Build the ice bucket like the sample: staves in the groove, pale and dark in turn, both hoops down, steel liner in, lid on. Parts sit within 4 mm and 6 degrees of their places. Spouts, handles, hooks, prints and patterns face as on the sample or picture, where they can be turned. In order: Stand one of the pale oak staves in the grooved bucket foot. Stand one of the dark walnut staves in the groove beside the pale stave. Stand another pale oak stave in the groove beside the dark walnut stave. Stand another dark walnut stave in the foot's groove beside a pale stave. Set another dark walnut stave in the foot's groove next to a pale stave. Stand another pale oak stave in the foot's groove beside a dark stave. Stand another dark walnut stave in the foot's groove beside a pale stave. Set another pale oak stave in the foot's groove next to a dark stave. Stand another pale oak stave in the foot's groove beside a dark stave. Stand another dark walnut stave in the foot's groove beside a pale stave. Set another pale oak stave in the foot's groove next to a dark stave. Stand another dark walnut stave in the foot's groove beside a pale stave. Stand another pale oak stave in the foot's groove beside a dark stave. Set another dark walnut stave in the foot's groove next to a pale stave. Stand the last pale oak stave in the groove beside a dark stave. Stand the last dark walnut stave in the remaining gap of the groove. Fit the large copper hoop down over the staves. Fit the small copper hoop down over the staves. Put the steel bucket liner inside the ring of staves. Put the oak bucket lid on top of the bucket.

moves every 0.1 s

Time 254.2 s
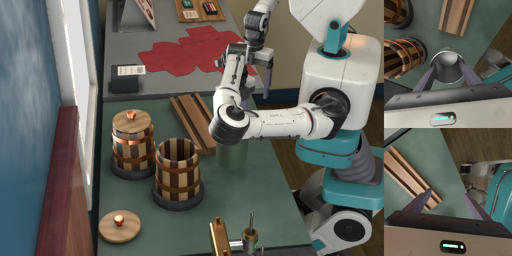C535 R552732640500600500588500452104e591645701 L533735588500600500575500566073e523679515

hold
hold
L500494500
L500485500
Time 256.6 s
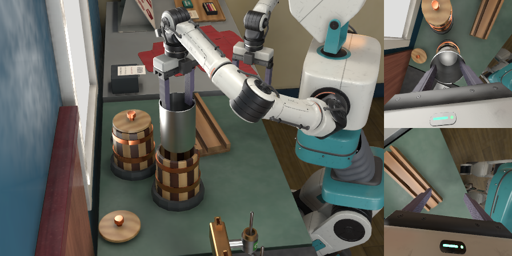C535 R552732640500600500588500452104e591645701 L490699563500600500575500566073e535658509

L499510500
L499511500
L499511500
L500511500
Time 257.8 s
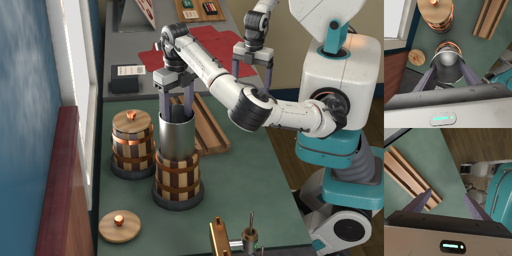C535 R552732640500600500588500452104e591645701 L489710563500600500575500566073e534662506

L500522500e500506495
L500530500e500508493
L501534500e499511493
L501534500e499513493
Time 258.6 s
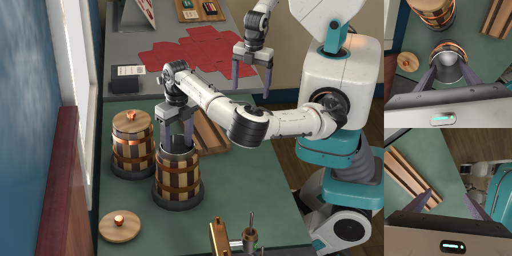C535 R552732640500600500588500452104e591645701 L489738563500600500575500566073e533671502

L501516500
L500509500
L500503500
hold
hold
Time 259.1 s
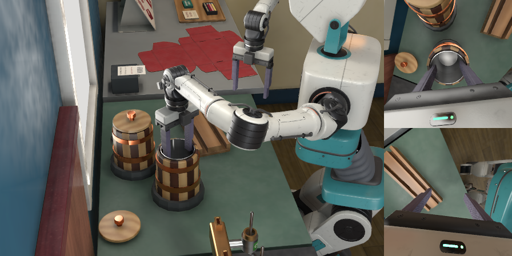C535 R552732640500600500588500452104e591645701 L490740563500600500575500566073e532673501

L500502499500500500490
L500502499500500500490
L500501500500500500490
hold
L500500500
L501498499500500499495
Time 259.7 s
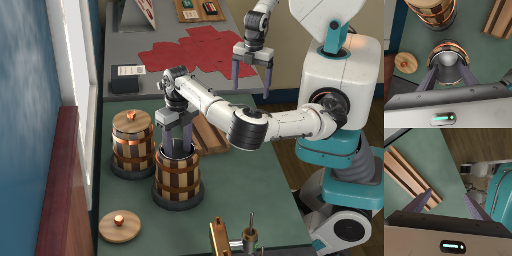C535 R552732640500600500588500452104e591645701 L490741563500600500575500566063e532673501

L501494500
L500491500
L499484500
L500479500
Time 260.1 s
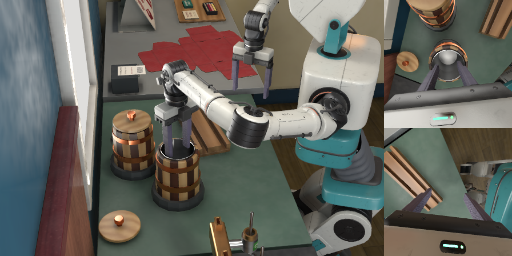C535 R552732640500600500588500452104e591645701 L489735563500600500575500566058e532672502

L501482500
L500489500
L499495500
hold
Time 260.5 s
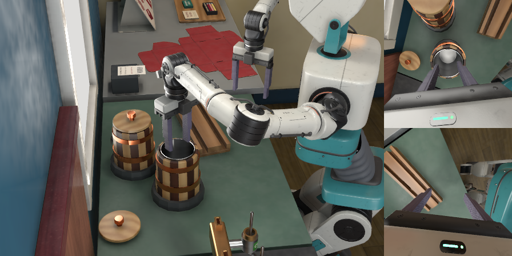C535 R552732640500600500588500452104e591645701 L490731563501600500575500566058e533670502

hold
L500500500500492500540
L500501500500484501540
L500502500500479501540e502496500
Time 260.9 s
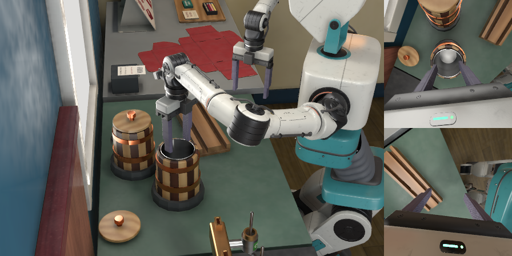C535 R552732640500600500588500452104e591645701 L490731563500600500567500575069e533670502

L499502500500475500540
L499502501500472500537
L500503501501472500500
L500503500501477500500
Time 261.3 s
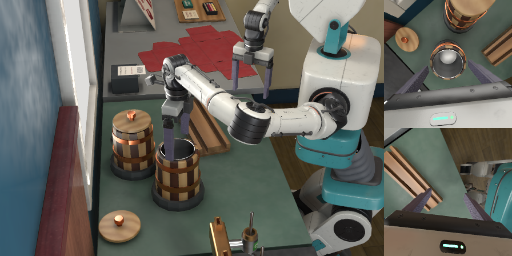C535 R552732640500600500588500452104e591645701 L489732563500600500527500596128e533669502

L500502500500483500500
L500505501500491500500
L500509501e500499500
L500511499500500500500
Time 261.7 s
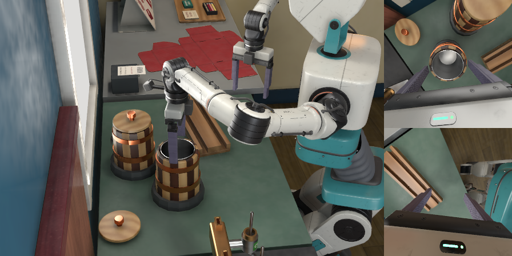C535 R552732640500600500588500452104e591645701 L489735563500600500516500599128e533669502

L500511500
L500512500
L500511500
L500507500
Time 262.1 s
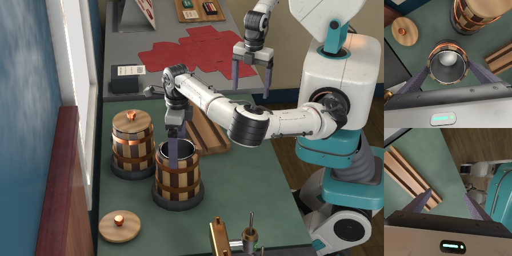C535 R552732640500600500588500452104e591645701 L489740563500600500516500599128e533671502

hold
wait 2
L500503500
L500507500
L500509500
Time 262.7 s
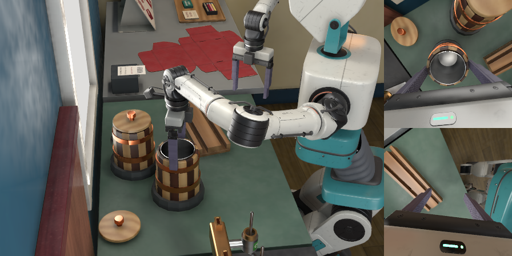C535 R552732640500600500588500452104e591645701 L489741563499600500516500599128e533671502

L500511500
L500512500
hold
L500513500
L500512500
L500505499
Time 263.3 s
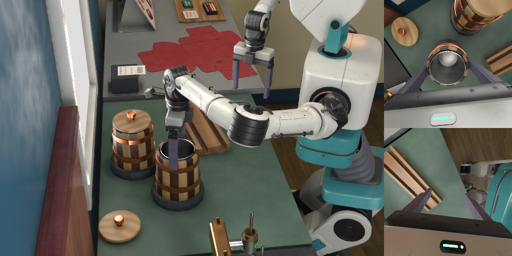C535 R552732640500600500588500452104e591645701 L489741563499600499516501599128e532671502

L500498499
L500488500
L500479500
L500478500e503490502
